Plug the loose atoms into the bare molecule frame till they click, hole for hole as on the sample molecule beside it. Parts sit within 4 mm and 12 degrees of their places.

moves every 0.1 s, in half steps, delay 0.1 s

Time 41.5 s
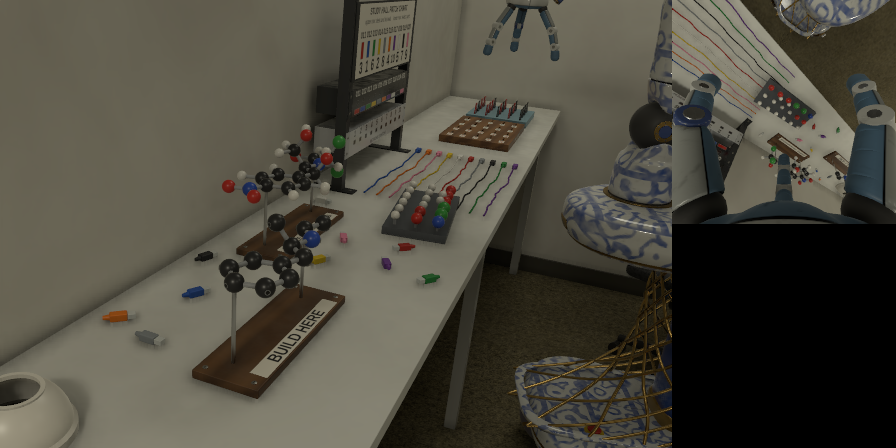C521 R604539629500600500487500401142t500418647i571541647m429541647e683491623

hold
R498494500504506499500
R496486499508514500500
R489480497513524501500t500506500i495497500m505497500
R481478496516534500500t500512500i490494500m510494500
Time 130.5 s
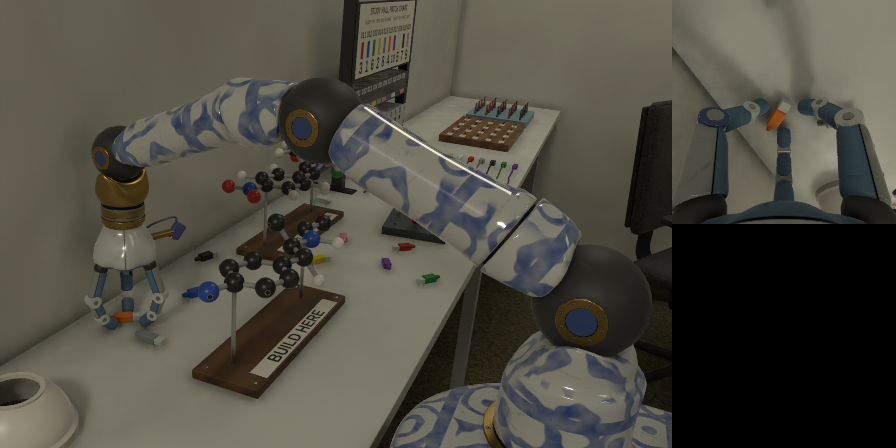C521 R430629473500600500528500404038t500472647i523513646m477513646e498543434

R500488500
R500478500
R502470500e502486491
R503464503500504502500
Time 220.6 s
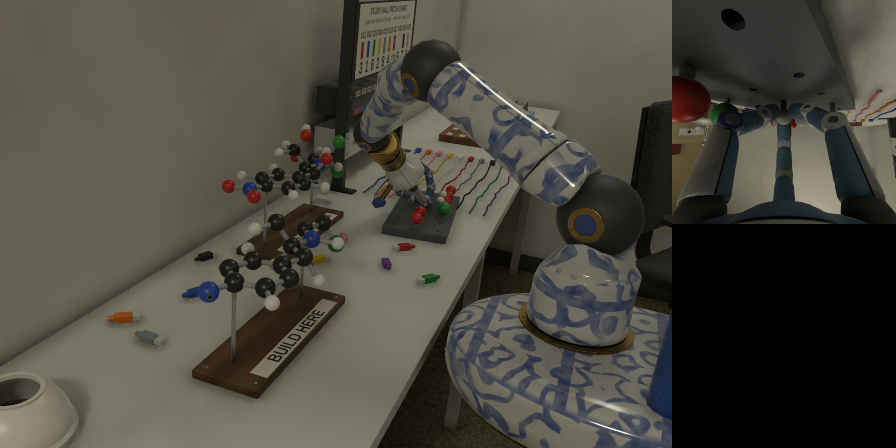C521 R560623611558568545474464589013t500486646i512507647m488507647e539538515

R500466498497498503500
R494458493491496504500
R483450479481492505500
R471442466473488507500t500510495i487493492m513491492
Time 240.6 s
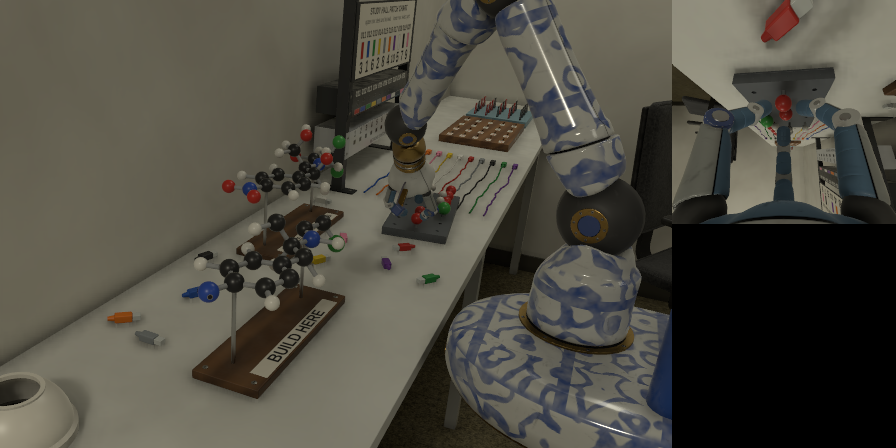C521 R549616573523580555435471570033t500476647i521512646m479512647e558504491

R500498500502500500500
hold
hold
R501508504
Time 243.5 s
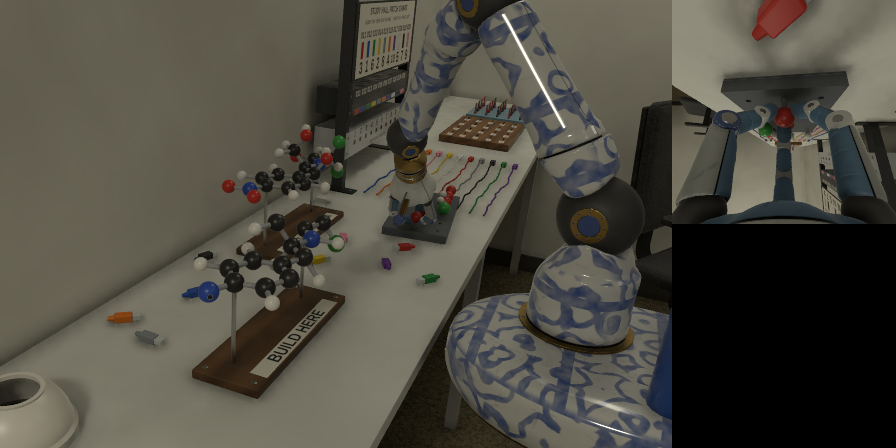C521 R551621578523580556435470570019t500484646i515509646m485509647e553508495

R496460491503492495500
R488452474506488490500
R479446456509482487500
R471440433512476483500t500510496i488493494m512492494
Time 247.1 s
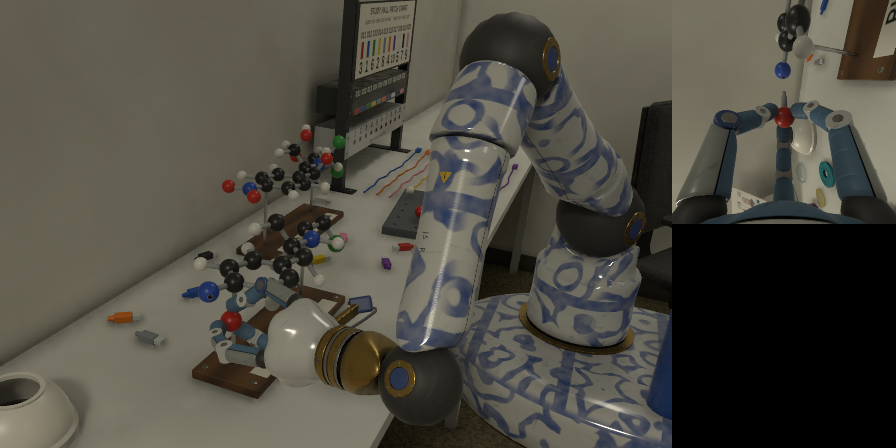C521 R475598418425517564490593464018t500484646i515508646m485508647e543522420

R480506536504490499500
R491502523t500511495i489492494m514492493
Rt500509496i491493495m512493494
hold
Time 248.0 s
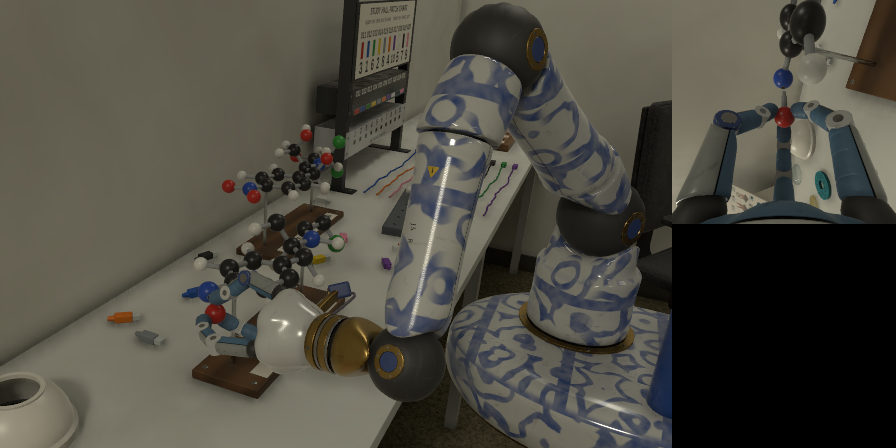C521 R471599424419517557495594465019t500484646i515509646m485508647e542519425

R498500507
R498500507
R499500506
R499500506
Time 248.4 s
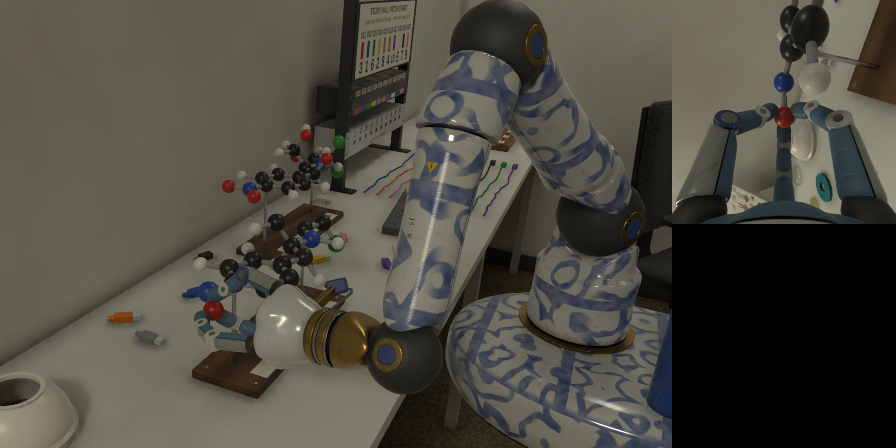C521 R470599426419517556495593465019t500484646i515509646m485508647e542519426

hold
hold
hold
R498498509t500517491i482489489m520487487
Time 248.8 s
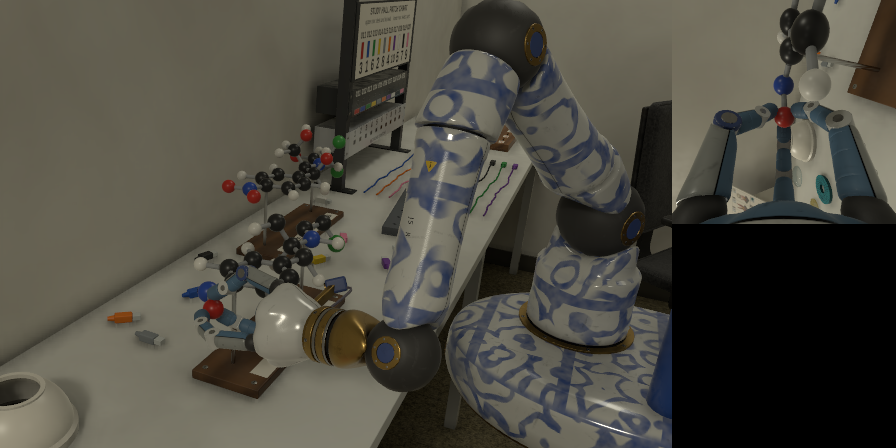C521 R470599427419517556495593465019t500484646i515509646m485508647e542519427

R494498518t500526485i471483479m530482477
R493500520t500530480i467480472m535479469
R493500522t500532477i464477467m539477463
R493500522t500535474i462476463m542475458
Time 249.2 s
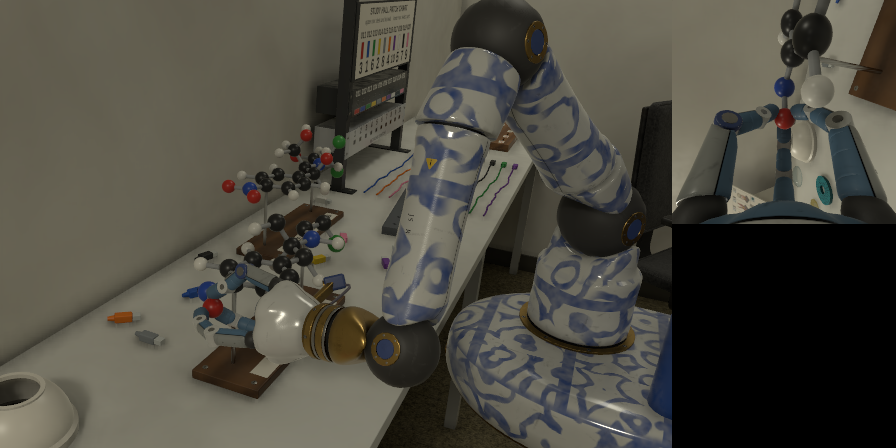C521 R470599427418517555495593465017t500485645i514509645m485509646e542518427

Rt500535473i460476459m543475455
R494502520500502500500
hold
R496502517
R497502513
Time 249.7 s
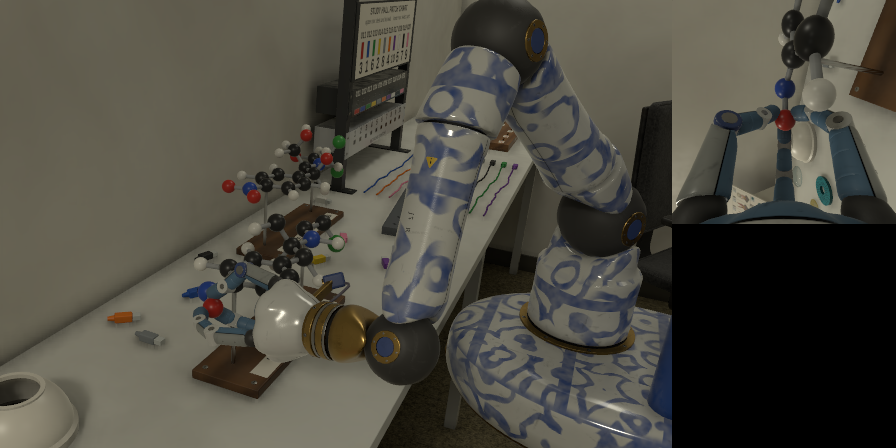C521 R470598428418517555496593465016t500487645i513510644m485509646e542518428

R499502506
R502502500
R503502495
hold
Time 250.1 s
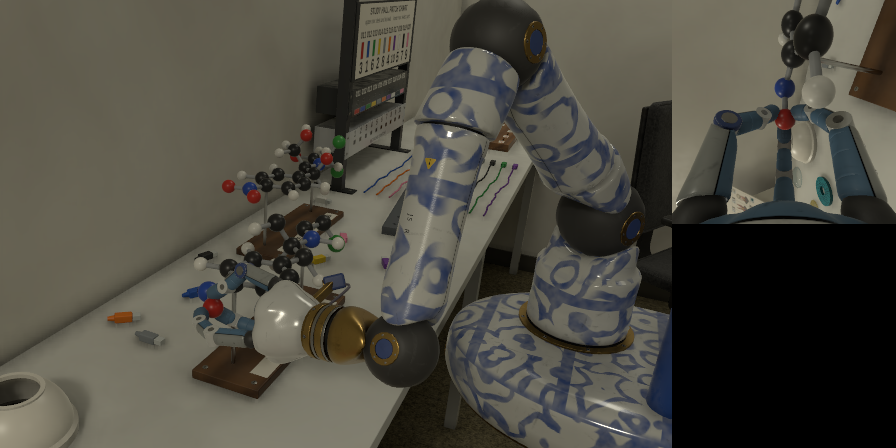C521 R470599428419517556495594465016t500486645i513509644m485509646e542518427

hold
R502500500t500528482i467480472m536479470
R500500502500500500500t500510495i487492493m514492493
Rt500499500i499500500m500500501
Ri500501500m499501500
Rt500499499i501501499m499501499
Rt500499499i501501499m499501499
Rt500496500i504502500m496502500
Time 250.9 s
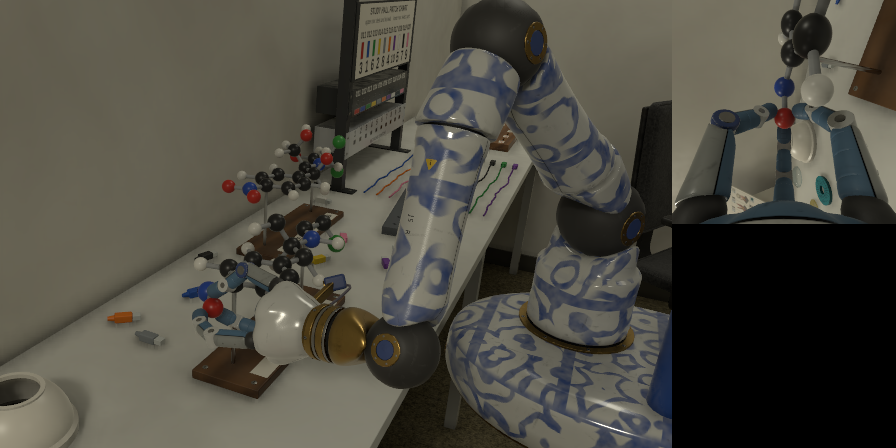C521 R470599427419517556495594465022t500482645i516510645m483510647e542518427

Rt500494501i506502501m496503500
Ri504502501m497502500
R507498496i502500501
R516496490
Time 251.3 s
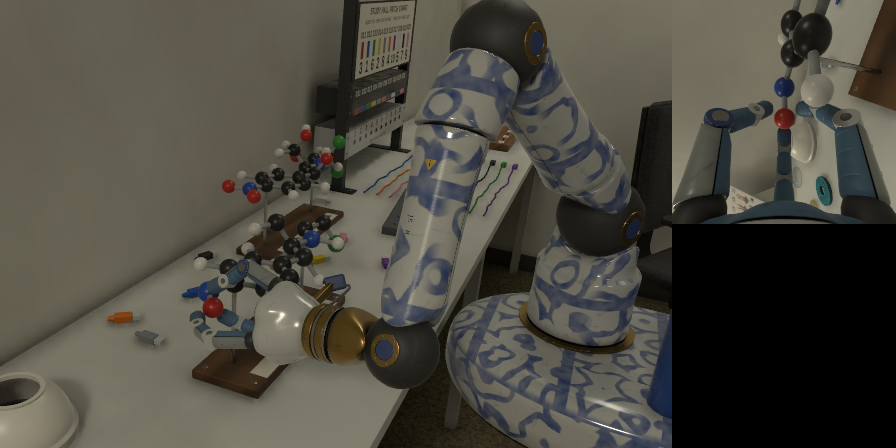C521 R470599427419517556495594465032t500477646i520512646m479512647e542518427

R525494484498502500500
R534492479496506501500t500501500m501499500
R548484478492512500500t500502500i498499500m503498499
R562478477484520502500t500513495i484491492m517490492
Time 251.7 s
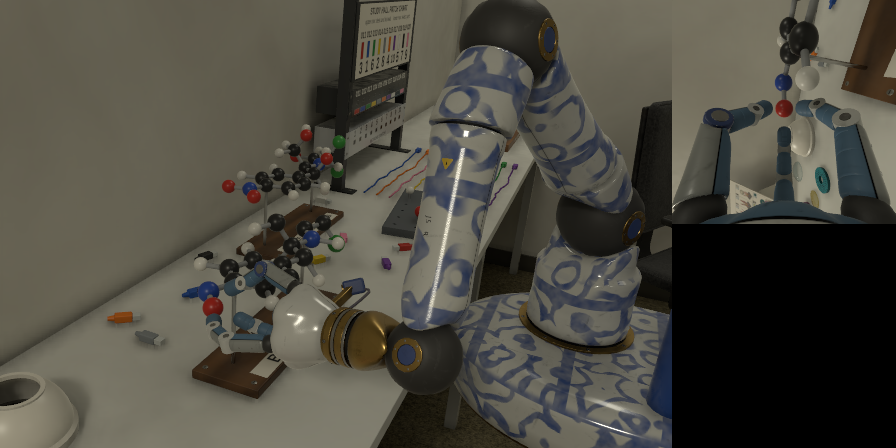C521 R476597424420518558494593463032t500477646i521512646m479512647e544517425

R570474493477530506500t500501500i498499500m502499500
R571470512473538507500t500510496i487493494m513493494
R561468533471540509500t500494503i507504504m493504504
R553468549470542513500i506503503
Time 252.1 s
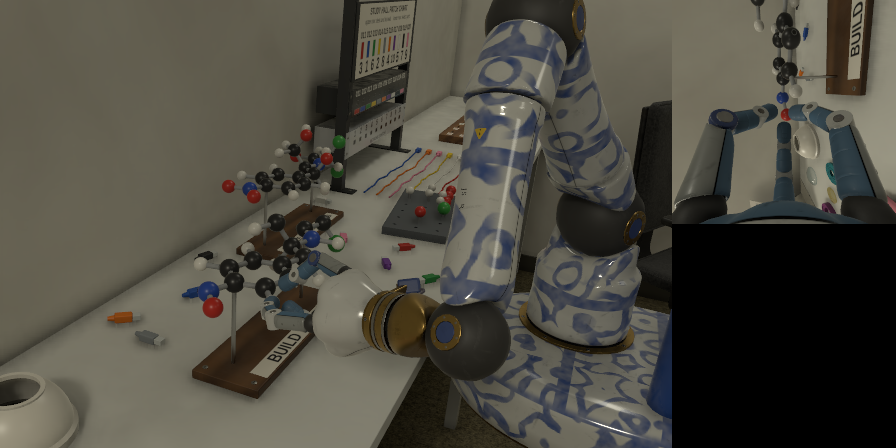C521 R492591424434526570480584450010t500485644i511506643m490506643e550512426

R545474559473542517500
R539476567473542517500t500498501
R532480575476542518500
R529482579476542520500
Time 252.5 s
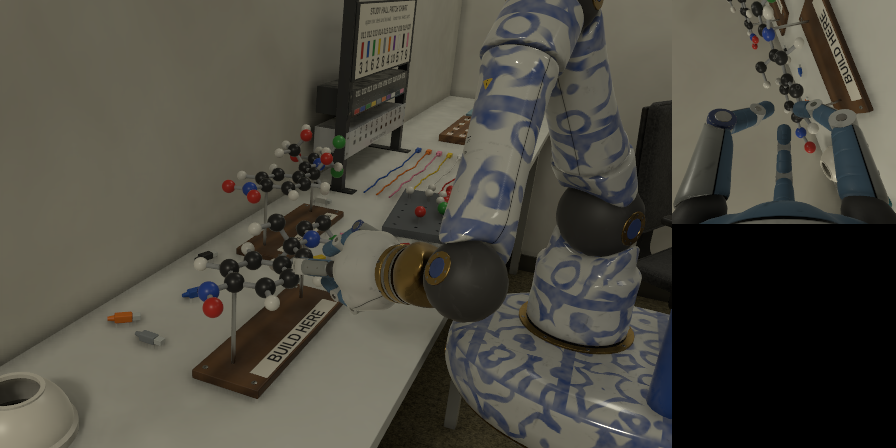C521 R502586437453536581454568443026t500479647i518510646m482511647e556505433

R525484580477542522500
R524488583479542524500
R522490583481542525500
R520492584481540525500
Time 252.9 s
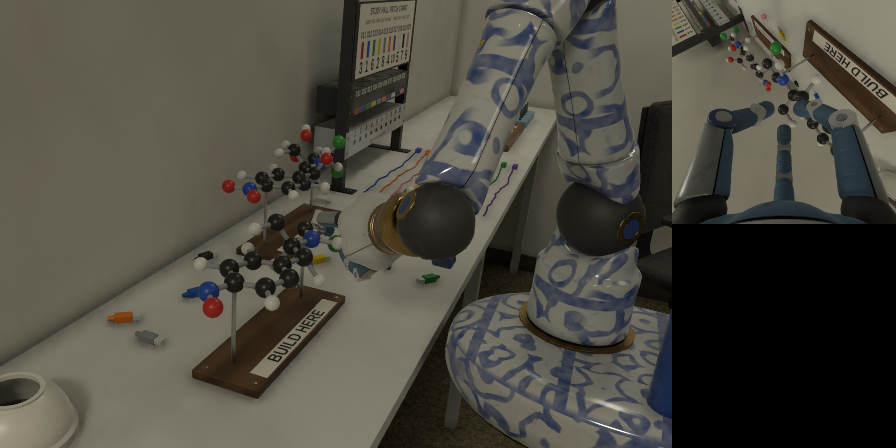C521 R508584456473543586427549452027t500479647i518510646m482511647e562499443

R519496586481540525500
R519498586481540525500
R517500586484540527500
R517502586484540527500
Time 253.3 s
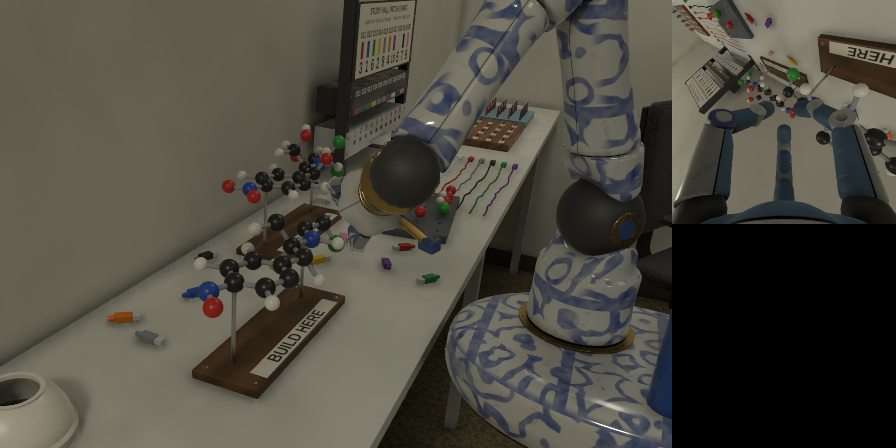C521 R513583474489552585408527472027t500479647i518510646m482511647e568495451

R515506587484540527500
R514506585484540527500
R514508585485540524500
R515510587485540524500
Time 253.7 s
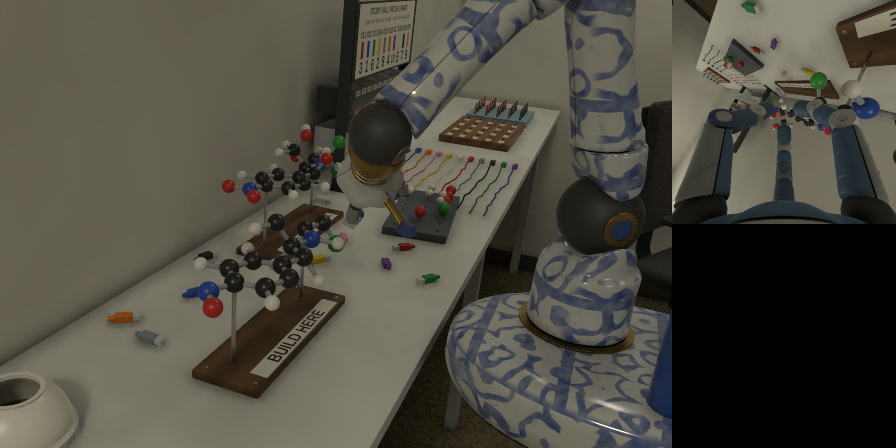C521 R517585493504561579400505501027t500479647i518510646m482511647e573493458

R515512587485542524500
R514514585485542524500
R514516585487542524500
R515516587487542522500
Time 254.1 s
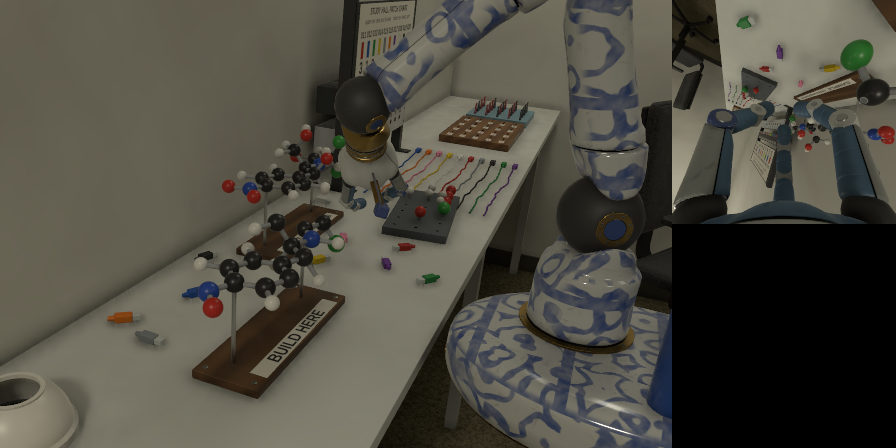C521 R521589512516572568406489534027t500479647i518510646m482511647e574493463

R515518587486542520500
R515520587486544518500
R515522587485544516500
R515522587485544514500
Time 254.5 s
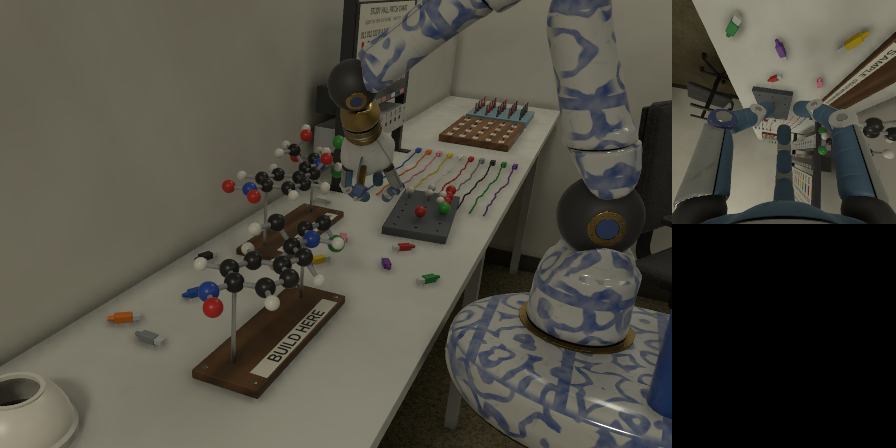C521 R525593531526582552426482564027t500479647i518510646m482511647e569494469

R518522584484542510500
R518520582485538508500
R517516570489530505500
R517510555492522502500
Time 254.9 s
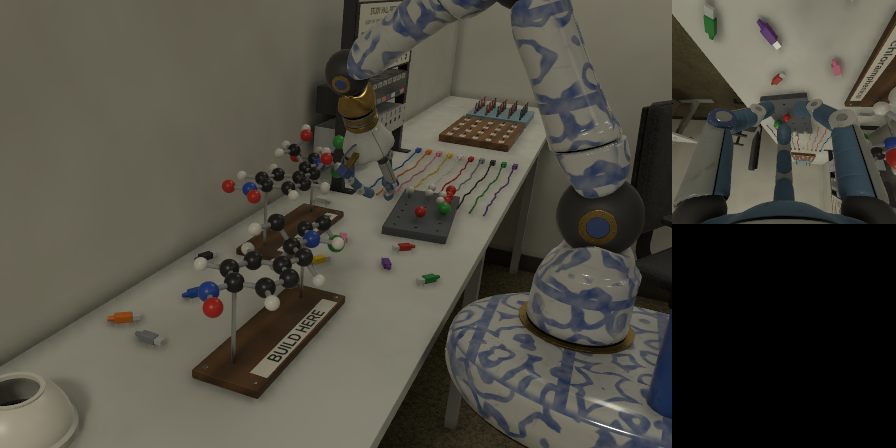C521 R529598548533589532451487586027t500479647i518510646m482511647e559500479

R512504532496514501500
R505502511
R500500502500500502500
hold
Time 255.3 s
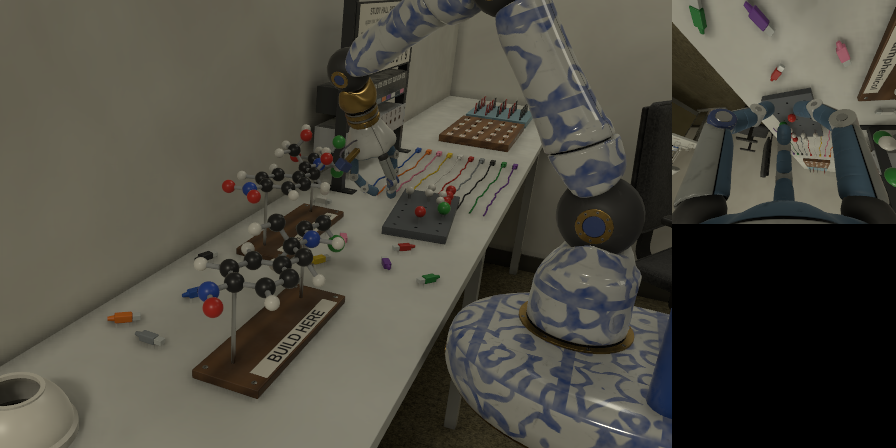C521 R531599554535590527458489590027t500479647i518510646m482511647e556503485

hold
B500496500
B500489500
B500479500
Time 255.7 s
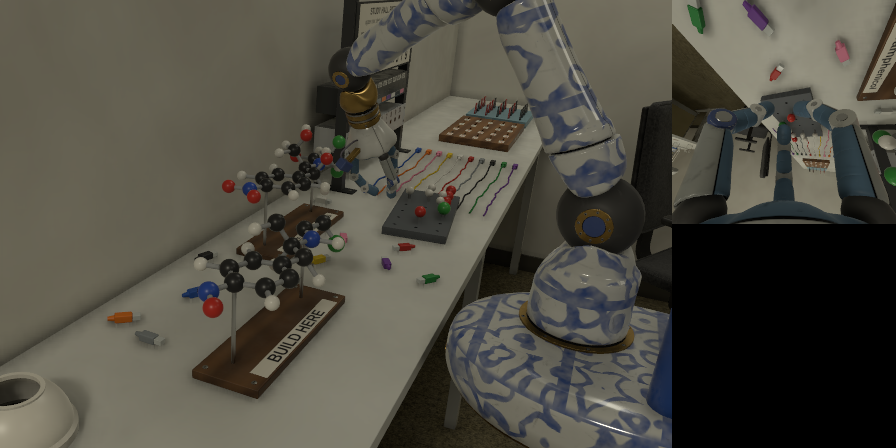C521 R531599555535590527458489590027t500479647i518510646m482511647e556503486

B500470500
B500463500
B500456500
B501451500
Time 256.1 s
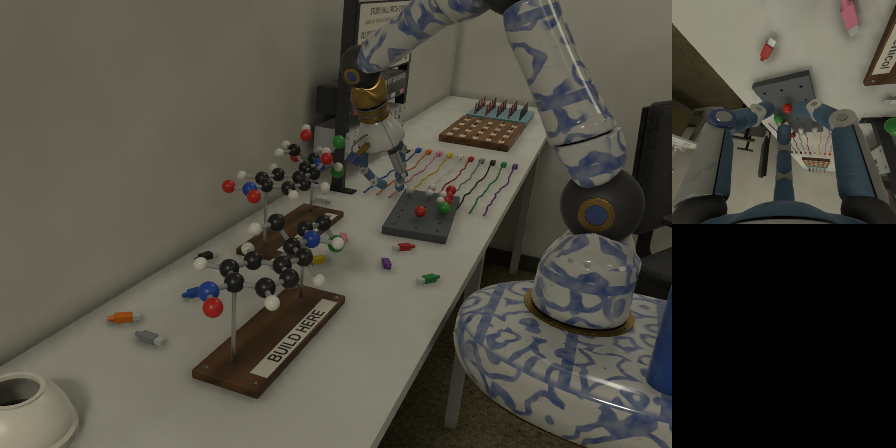C521 R537599568535590527458489590027t500479647i518510646m482511647e561503497

B501447500
B500445500
B500445500
B500447500
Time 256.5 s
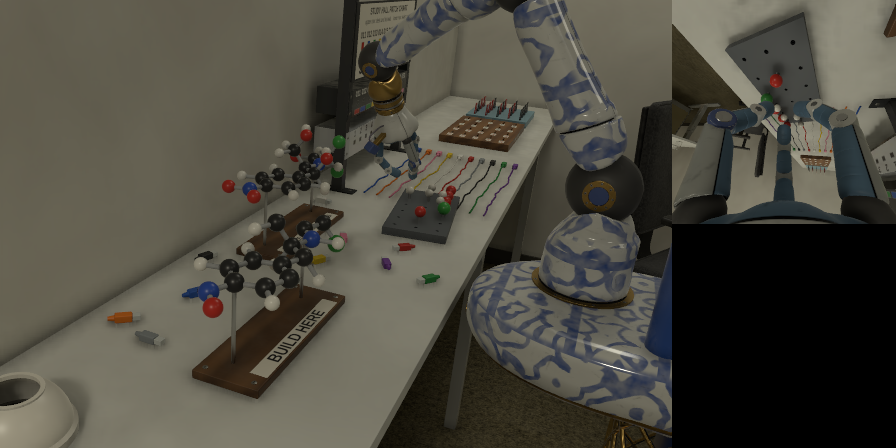C521 R546599590534590527458489590027t500479647i518510646m482511647e570503518

B500450500
B500455500
B501461500
B501468500
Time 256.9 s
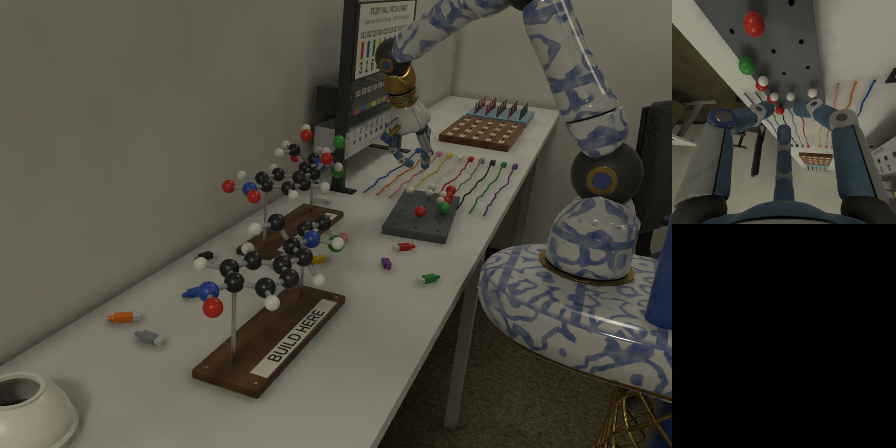C521 R554599610534590527458489590027t500479647i518510646m482511647e579503539

B500477500
B499486500
hold
hold
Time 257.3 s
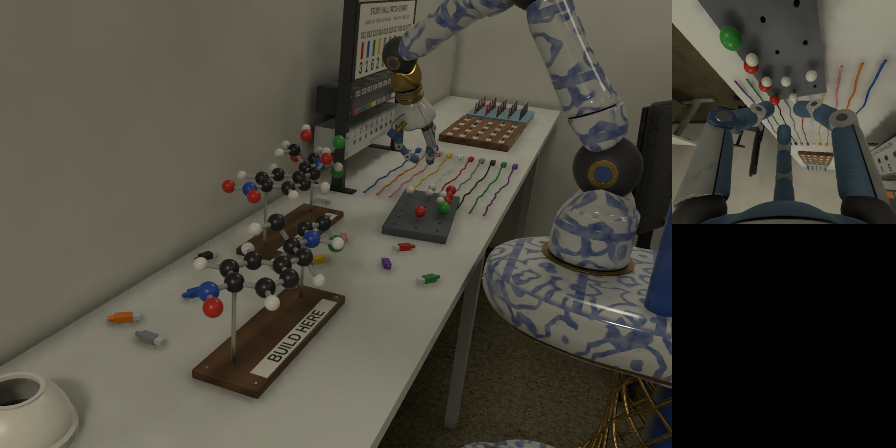C521 R558599618534590527458489590027t500479647i518510646m482511647e583503549

hold
hold
R500502502
R505512511
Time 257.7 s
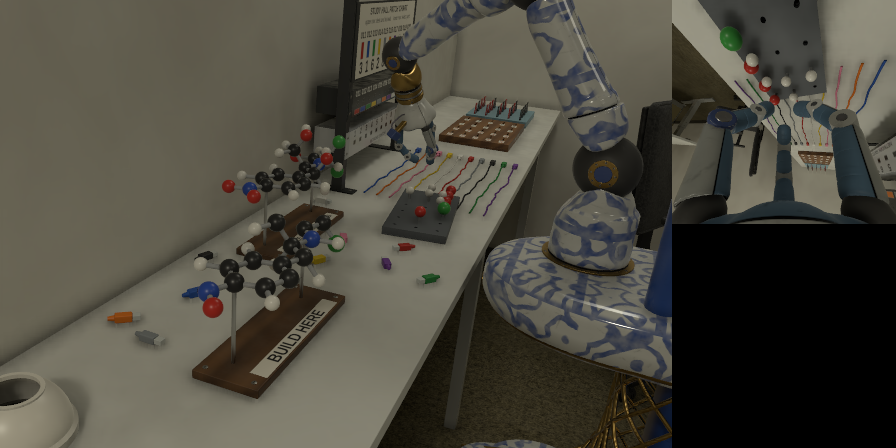C521 R558599618534590527458489590027t500479647i518510646m482511647e583503549

R510522524
R516534539498500500500
R519540547
R521544544
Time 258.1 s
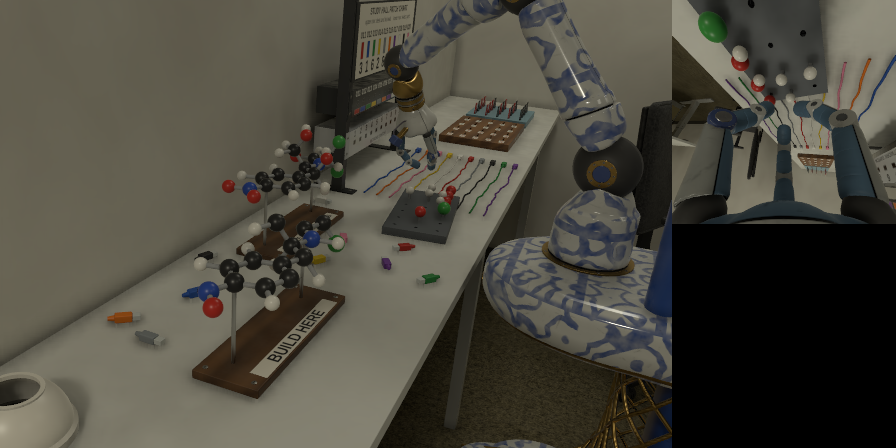C521 R560605624535590526458490590027t500479647i518510646m482511647e581505553

R519542537502498500500
R514536525
R510530516
R506518507
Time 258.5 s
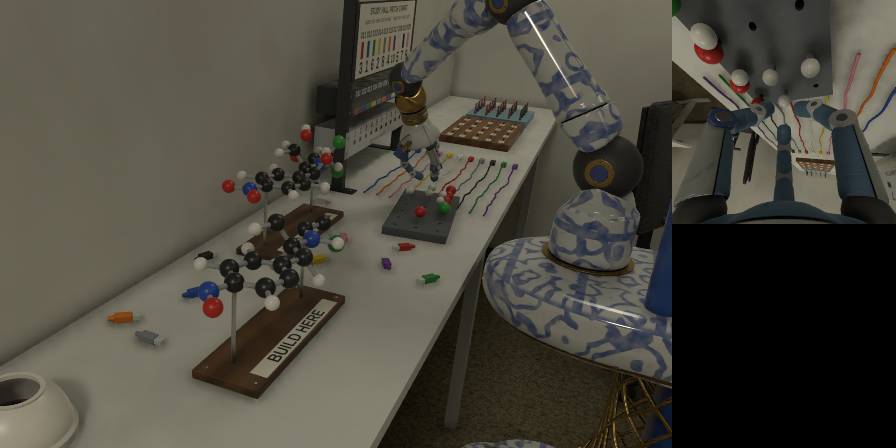C521 R564614631535590526458490590027t500479647i518510646m482511647e578510559

hold
hold
hold
R503506503
R505514505
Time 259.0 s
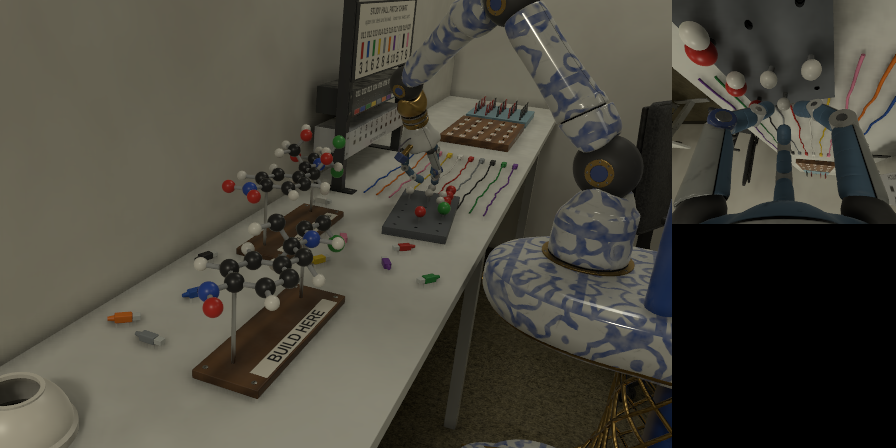C521 R564615632534590527458490590027t500479647i518510646m482511647e577511560

R508520506
R510522506
R508520506
R505514505
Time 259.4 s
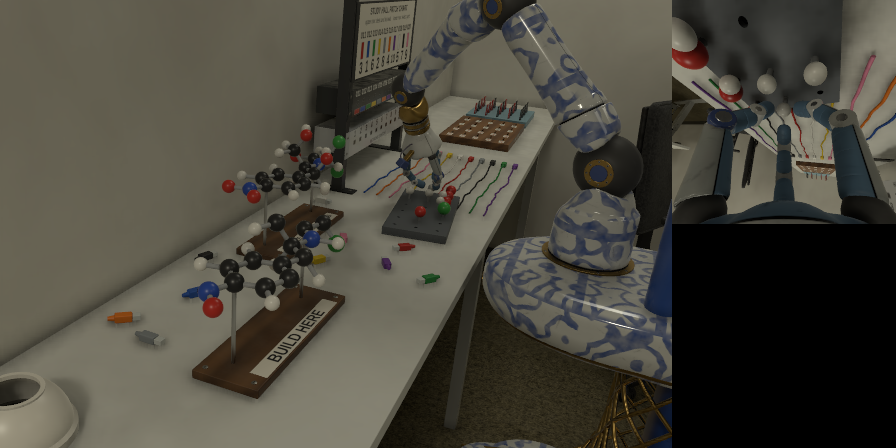C521 R566619633535590527458490590027t500479647i518510646m482511647e576513562

R503508503
R502504501
hold
R500500500
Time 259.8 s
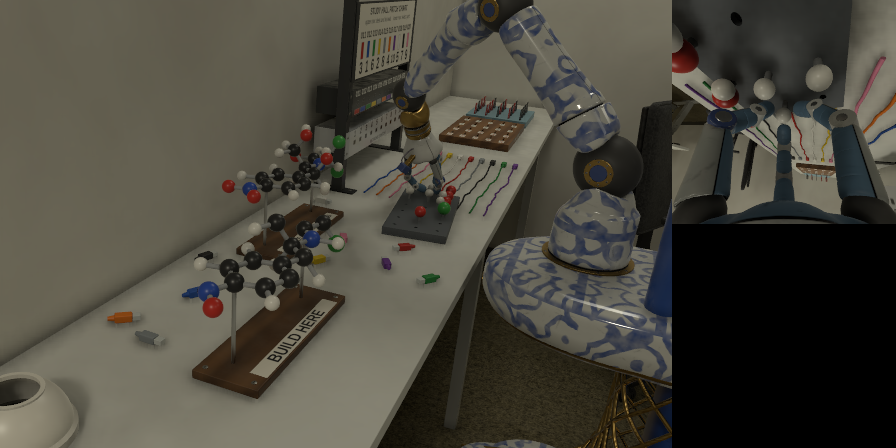C521 R567622634534590527458490590027t500479647i518510646m482511647e576514563

Rt500503500i498499500m503498500
R500500500t500505500i496498500m505497500
Rt500505500
Rt500505500i496498500m505497500
Rt500505500i496498500m505497500
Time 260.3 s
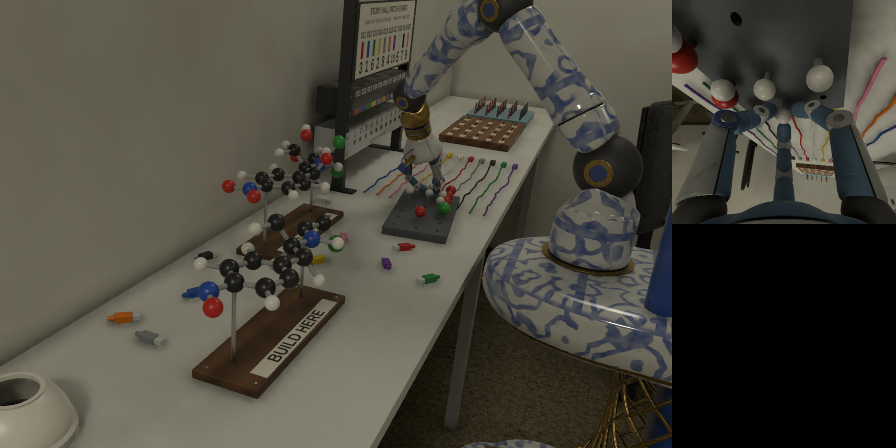C521 R567622634534590527458489590019t500483647i516509646m485509647e576514563

Rt500501500i496498500m501499500
Rt500504497i494497497m506496496
Rt500509495i489493493m513493492
Rt500514493i484491490m518490489
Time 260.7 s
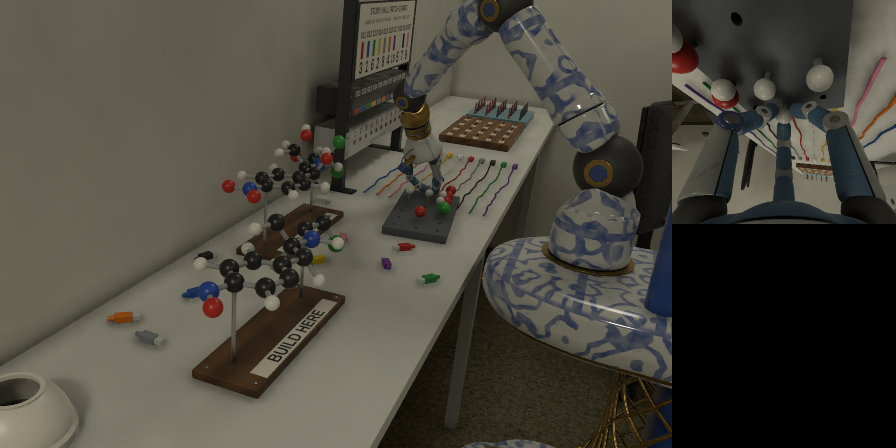C521 R567622634534590527458489590015t500485647i514508647m487507647e576514563

Rm517491490
Rt500512494i485492491
hold
hold
R500490500
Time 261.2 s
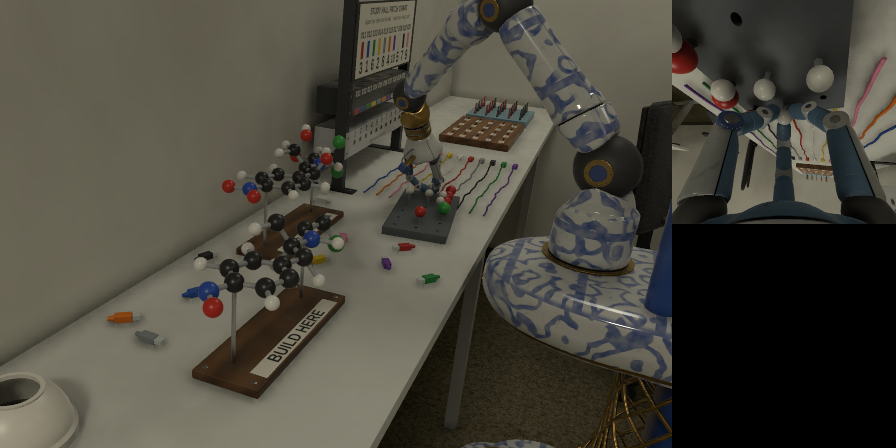C521 R567622634534590527458489590013t500486646i513507646m488507646e576514563

R500478500
R499466496496498501500
R496458493490496502500
R485448481484490504500
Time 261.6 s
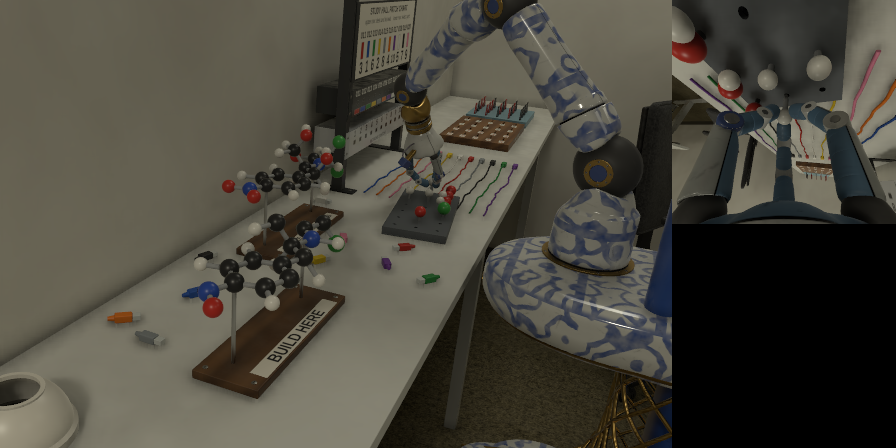C521 R567618633534590526457490590013t500486646i513507646m488507646e578512562

R475442463477486506500
R462436445469482507500
R451436434465476510500
R445440425466474512500
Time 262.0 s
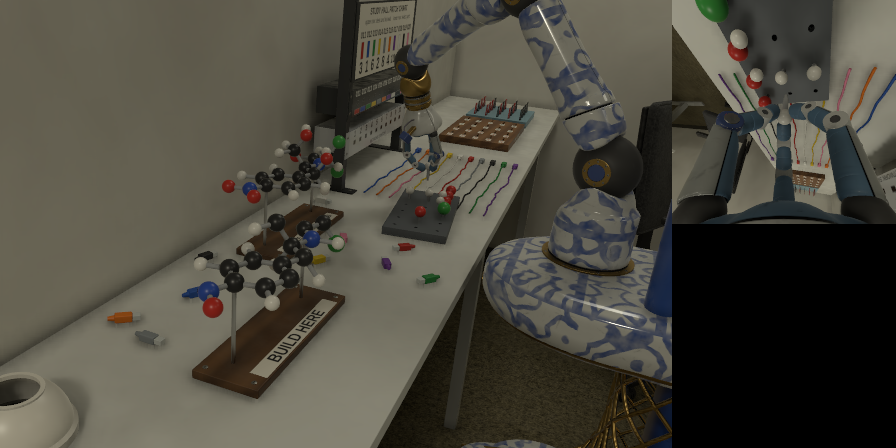C521 R561605625528595514448503585013t500486646i513507646m488507646e585506559

R442446419466474512500
R439452418466472514500
R439460416466470514500
R438464414468470514500
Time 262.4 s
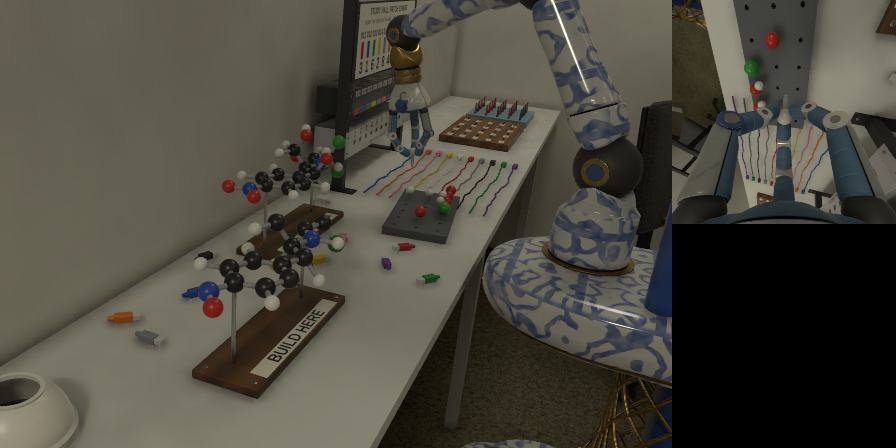C521 R548593608517598495431516570013t500486646i513507646m488507646e589503556

R436468415469470516500
R434474415469470518500
R434478415471470517500
R434482413471468517500
